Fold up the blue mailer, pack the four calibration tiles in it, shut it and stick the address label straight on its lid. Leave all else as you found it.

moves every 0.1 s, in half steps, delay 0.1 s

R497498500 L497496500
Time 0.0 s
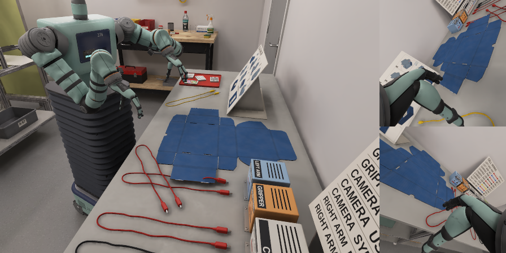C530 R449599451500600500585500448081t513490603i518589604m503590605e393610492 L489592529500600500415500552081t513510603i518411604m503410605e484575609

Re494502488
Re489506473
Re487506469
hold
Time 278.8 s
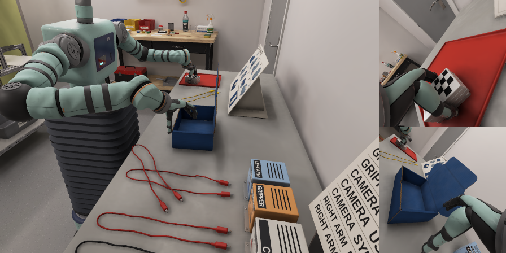C530 R498594421520597516576474560081t513489603i517589604m504590605e403557380 L511627624501600502451502413052t513495604i518431605m503431605e430588634

Lt501477498i500514499m500508499
L499500502i500514498
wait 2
L498476496
L498452486
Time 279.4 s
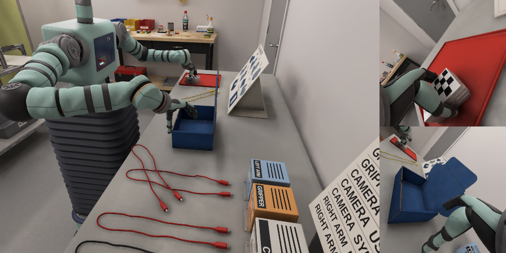C530 R498594421520597516576474560081t513489603i517589604m504590605e403557380 L511627624501600502451502413051t513495605i518432605m503432605e430588634

L501438454500508500500
L503436420500518500500
L503452397500524500500
L505470386500526500500
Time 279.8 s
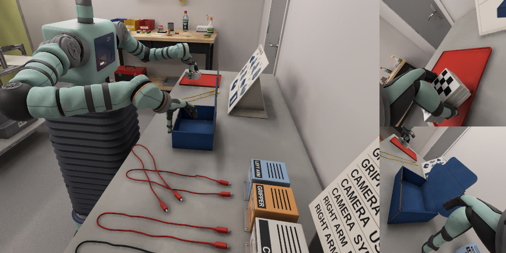C530 R498594421520597516576474560081t513489603i517589604m504590605e403557380 L511615612501600502444502417051t512495605i518432605m503431605e434588632

L506480384500526500500
L506480384500524500500
L504480383499524502500
L504480383499526502500e563498451
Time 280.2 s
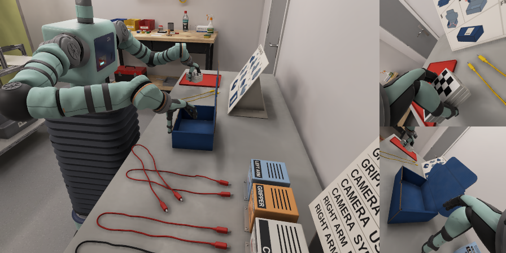C530 R498594421520597516576474560081t513489603i517589604m504590605e403557380 L513612586502600502429503429051t512495605i518432605m503431605e445593622

L503480382498526499500e576462469
L503480384498526499500e584436475
L503480387499526502500e586426467
L505478386499524502500e582424453
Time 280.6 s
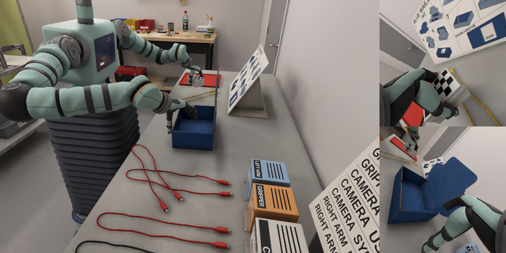C530 R498594421520597516576474560081t513489603i517589604m504590605e403557380 L514609560502600503417503445051t512495605i518432605m503431605e461587613

L503478384497524500500e569446437
L502478386496524502500
L503480387496526502500
L505480386497526500500
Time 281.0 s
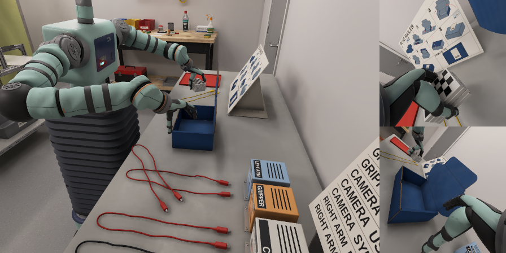C530 R498594421520597516576474560081t513489603i517589604m504590605e403557380 L516605535502600502408502461051t512495605i518432605m503431605e477576599

L500482385497526500500
L498486385498526499500e512508405
L493492384498526499500
L490498384497524500500
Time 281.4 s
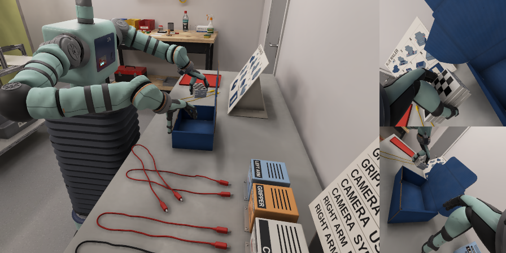C530 R498594421520597516576474560081t513489603i517589604m504590605e403557380 L516603509502600502402502480051t512495605i518432605m503431605e482576578

L488500385496524499500
L486502386496526499500
L486504386497526500500
L487504392498524499500
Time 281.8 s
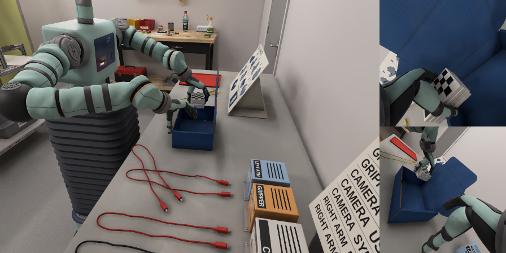C530 R498594421520597516576474560081t513489603i517589604m504590605e403557380 L514604483501600502400501498051t512495605i518432605m503431605e481574558

L489502414497520497500
L493498445496514499500
L496496473
L499496492
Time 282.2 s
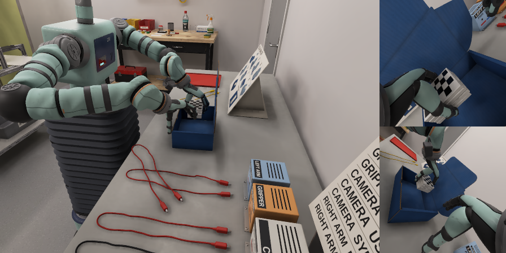C530 R498594421520597516576474560081t513489603i517589604m504590605e403557380 L512605466502600501401501511051t512495605i518432605m503431605e478571543

L500496500498502499500
hold
hold
hold
hold
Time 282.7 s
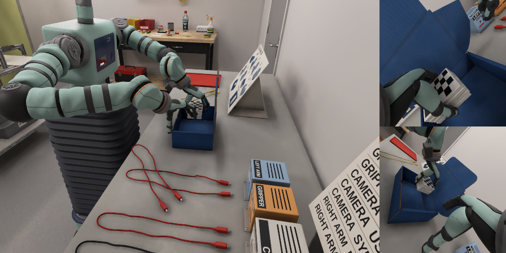C530 R498594421520597516576474560081t513489603i517589604m504590605e403557380 L512605465502600501401502512051t512495605i518432605m503431605e478570542

L496494505
hold
hold
hold
L499512504
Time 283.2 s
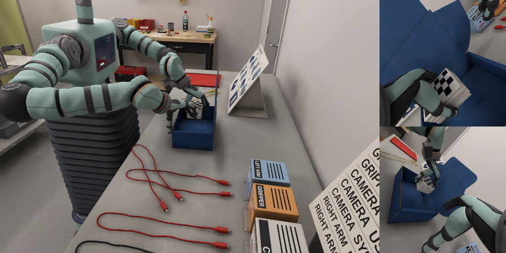C530 R498594421520597516576474560081t513489603i517589604m504590605e403557380 L512605466502600500401502512051t512495605i518432605m503431605e478571543

L499532504
L499552504e493516502
L499566504e490520500
L499572504e487524497
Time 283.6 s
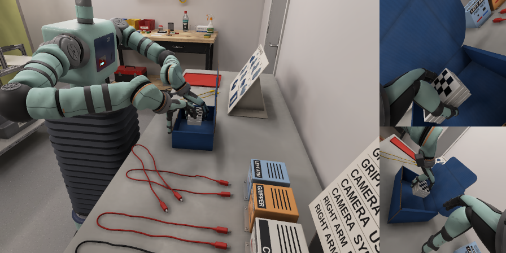C530 R498594421520597516576474560081t513489603i517589604m504590605e403557380 L512615466502600501401502512051t512495605i518432605m503431605e477573543

L497572503t501482499i500510499m501506499e485524496
L497546503t500494500i500503500m500502500
L497518503t500501500i500499500m500499500
Lt500501500i500499500
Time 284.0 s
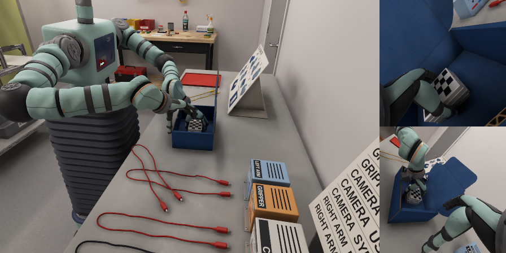C530 R498594421520597516576474560081t513489603i517589604m504590605e403557380 L512628466502600501401502512052t512496605i518432605m503431606e474578543

L497498503t500502500i500498500m500498500
L497480503498504496500t500503500i500498500m500498500
L497454503496510489500t500506500i500493500m500493500
L496422505495516483500t500506500i500491500m500491500
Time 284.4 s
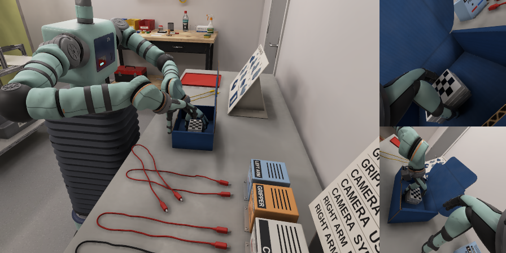C530 R498594421520597517576474560081t513489603i517589604m504590605e403557380 L512625466504600500401504514057t512498605i518429605m503428605e475578544

L494400511494520479500t500503500
L493400531493522477500t500499500e533470558
L496412553493524474500i500503500m500503500
L497434577493524477500t500493500i500506500m500508500
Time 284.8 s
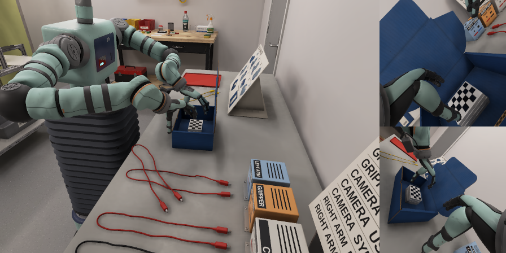C530 R498594421520596517576474560081t513489603i517589604m504590605e403557380 L512605470520598493406521528069t512502605i518421605m503420606e481573553

L494456593494522479500t500490500i500505500m500506500
L494474580495518483500t500496500i500504500m500505500e503490598
L495484555499512489500t500496500i500505500m500504500e501488565
L496492530t500499500i500501500m500501500e499494533
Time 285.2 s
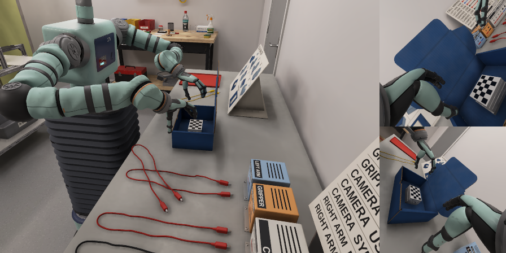C530 R498594421520597516576474560081t513489603i517589604m504590605e403557380 L512597486533593484416536541055t513494605i518427605m503428606e484571576

Lt500492500i499504500m500502500e500498513
L500496503500500500500t500498500i500501500
Lt500494500i500505500m500504500
Lt500501500i500500499m500501500
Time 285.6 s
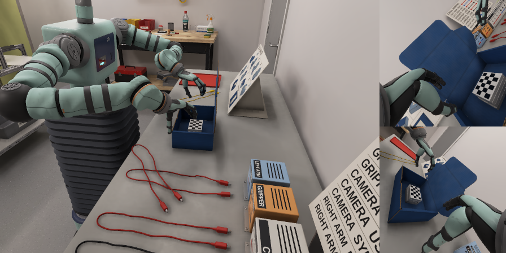C530 R498594421520596517576474560081t513489603i517589604m504590605e403557380 L512597489534593484417537542047t513490605i518430605m503430606e484570580

Li500499500
Li500498500
B495493501
B488481502
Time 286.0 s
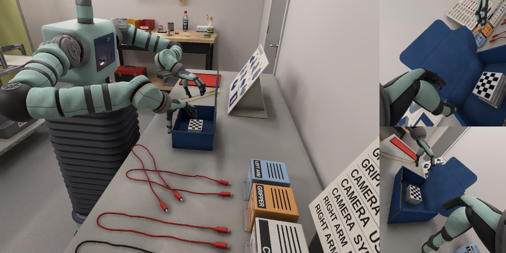C530 R498594421520597516576474560081t513489603i517589604m504590605e403557380 L512597489533593484417537542048t512490605i518430605m503431606e484570581

B481470503
B474461504
B470454505
B469452506
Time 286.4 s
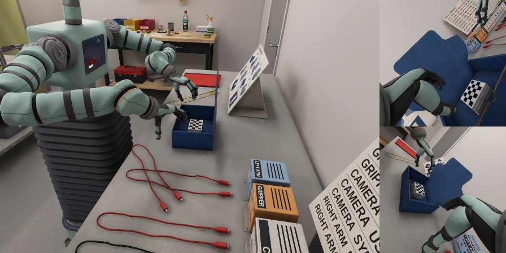C530 R488594409520597516575474561081t513489603i517589604m504590605e394557369 L501596477534593484417537541048t512491605i518430605m503431606e474570570

B471454505
B475461504
B481471503
B489483502
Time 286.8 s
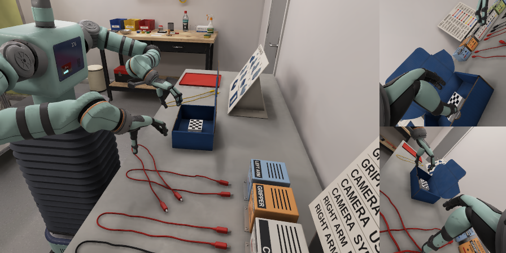C530 R475594392520596517574473562081t513489603i517589604m504590605e382557351 L487596461534593485416537540048t512491605i518430605m503431606e458570554

hold
L502500510
hold
hold
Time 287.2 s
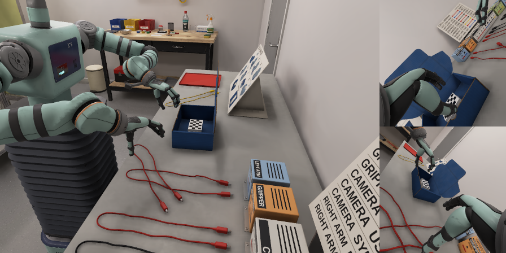C530 R474594392520597517574474562081t513489603i517589604m504590605e380557347 L486597460534593485416537539048t512491605i518430605m503431606e454570551

hold
hold
hold
hold
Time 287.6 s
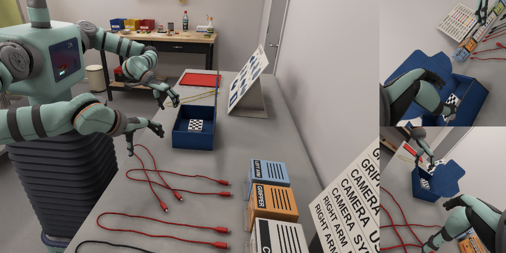C530 R473594391520596517574474562081t513489603i517589604m504590605e379557347 L485596459534593485416537539048t512491605i518430605m503431606e455570550

hold
hold
R497502500 L497502500e493528497
R497516500e504526501 L496516499e474594487
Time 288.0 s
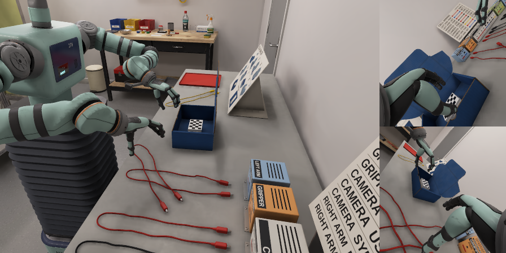C530 R474594391520597517574474562081t513489603i517589604m504590605e379557347 L485597460534593485416537539048t512491605i518430605m503431606e455570551

R499534502e506546499 L497534500e456648475
R500544503e506552499 L500544503500500500500e445664463
R500540503e504548498 L502542504e436656451
R497528503e503538497 L499530504e431638439
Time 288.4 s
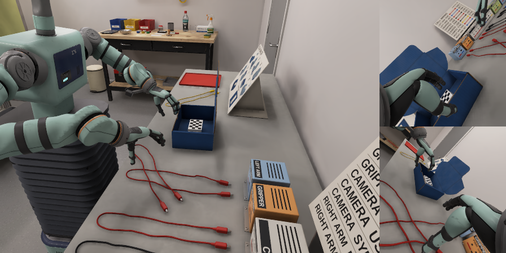C530 R474603391520597517574474562081t513489603i517589604m504590605e379565347 L485605459533593485416536540048t512491605i518430605m503431606e446597546

Re501522498 L497512503e426602433
L496498505e443554449
Le474516479
L497496503500498497500
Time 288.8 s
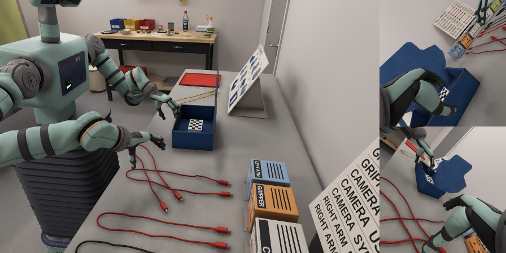C530 R474605391520596517574474562081t513489603i517589604m504590605e379570347 L485608460533593485416536540048t512491605i518430605m503431606e431619533

hold
hold
R506488512501504496500 L504494514498502499500e511494519
R517474527503512490500 L515488533498504496500e519488541
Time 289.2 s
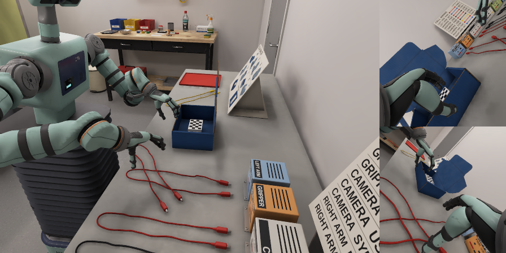C530 R474605391520596517574473562081t513489603i517589604m504590605e380570347 L485608460534593485416537539048t512491605i518430605m503431606e431619533

R532458546505522484500 L528482558498504496500e518486561
R546444568506530477500e539510506 L540476581497506495500e517484578
R553434578507534472500e559546516 L548474593495508493500e513480590
R557432579508536471500e576576533 L551472593495508493500
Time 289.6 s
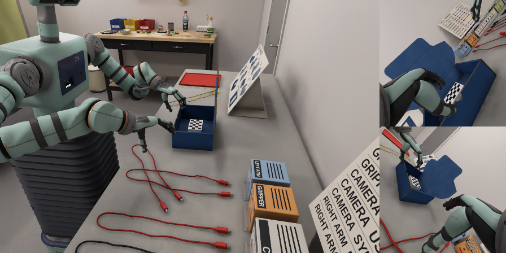C530 R483596402536592515580461547081t512489603i517589604m504590605e384569347 L493604473537591482419541542048t512491605i518430605m503431606e435617545

R558430578509538469500e592590551 L551478590495508493500
R558430578509538469500 L552490585496508492500
R557430579509538469500 L544510564498506493500
R557430579507538469500 L527528530
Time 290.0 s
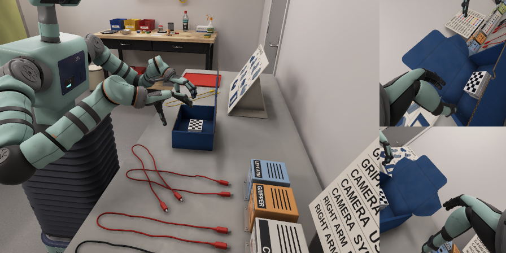C530 R497581419558581508579442521081t512489603i517589604m504590605e404586357 L505601492540589477424546546048t512491605i518430605m503431606e435611565

R558432578508540468500 L513528506498500499500
R559438573509542466500
R571450562507532475500 L497500500
R588464547e566468571
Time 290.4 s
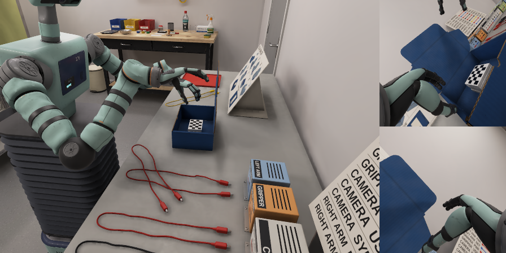C530 R511567434575566494566425495081t512489603i517589604m504590605e427596382 L508606494541588476425547546048t512491605i518430605m503431606e433612568

R596482537500504503500e556448548 Lt500501500
R593502528502500514500
R573518528503500531500
R545528531505500548500 L498498499t500502500
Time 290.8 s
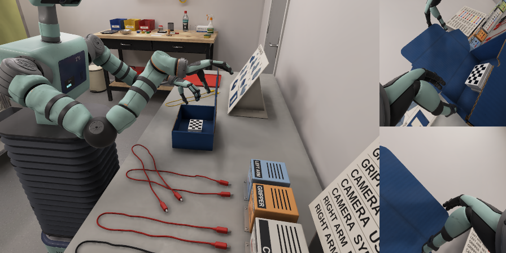C530 R531566442570571492570429492081t512489603i517589604m504590605e440588396 L508606494541588476425547546048t512490605i518430605m503431606e433612568

R522528530505498551500 L498502499
R510522523504498539500 L498510499t501502499
R504518514502500522500 L498512499
R502520504501500506500
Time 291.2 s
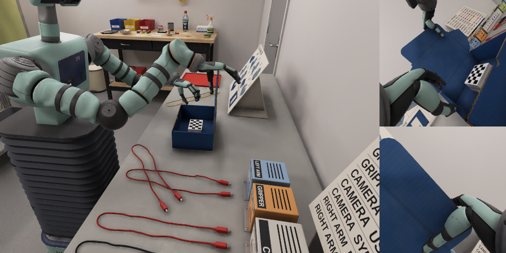C530 R536572448544590495589456490081t512489603i517589604m504590605e447579409 L507606494541588476425547546045t513488604i518430605m503431606e432612568

R497516500499500489500
R490504497497500475500 L503508497t501506501
R484502497497500469500e481532469 Lt501507501
R482504501496500463500e478534467
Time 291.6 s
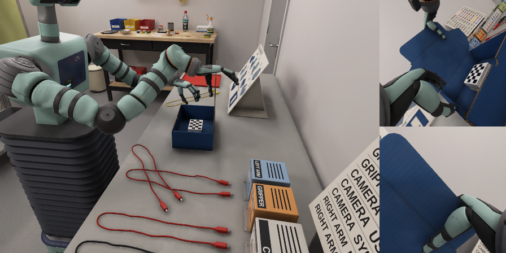C530 R534573448554584494583445491081t512489603i517589604m504590605e445583407 L507606494540588476425547546045t513488603i518430605m503431606e432612568

R479506501496500463500 Lt501508501
R477508500496500466500 Lt501509501
R480512499496500466500 Lt501510501
R483518499496498466500
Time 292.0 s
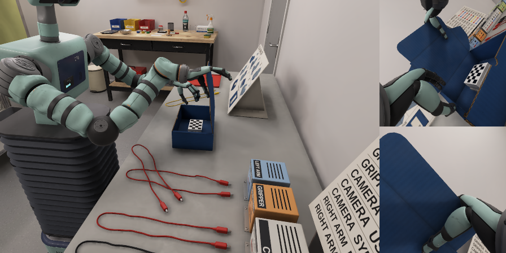C530 R530572449574567491567426492081t512489603i517589604m504590605e440590401 L507606494540588476425547546045t512488604i518430605m503431606e433612568

R488520498497498475500 Lt501511501
R500520497497500487500 Lt501512501
Lt502513500
Lt502514500
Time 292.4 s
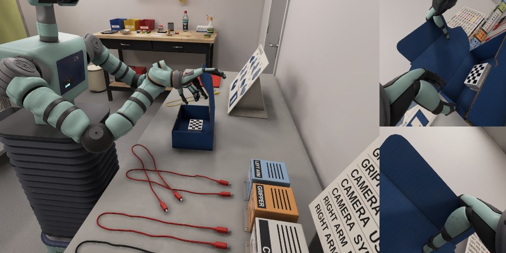C530 R527573449582557491556418494081t512489603i517589604m504590605e437595399 L507606494541588476425547546045t512487605i518430605m503431606e433612568

hold
Lt502514499
Lt502515499
R501510496499500494500
